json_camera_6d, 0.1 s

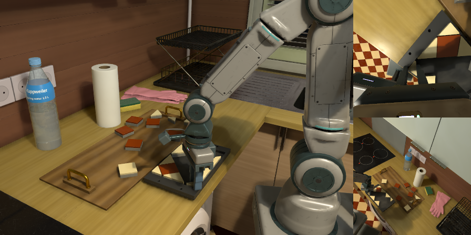R 51 174 856, -2 90 43, -28 -42 86, 22. Base. Camera 559, 2 -90 -43
{"arm": {"position": [0.051, 0.174, 0.856], "rotation": [-0.959, 0.106, -0.261, -0.281, -0.418, 0.864], "gripper": 0.022}, "base": [0.000, 0.000, 0.000]}

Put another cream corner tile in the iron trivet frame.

{"arm": {"position": [0.051, 0.174, 0.857], "rotation": [-0.960, 0.105, -0.261, -0.281, -0.417, 0.865], "gripper": 0.037}, "base": [0.000, 0.000, 0.000]}
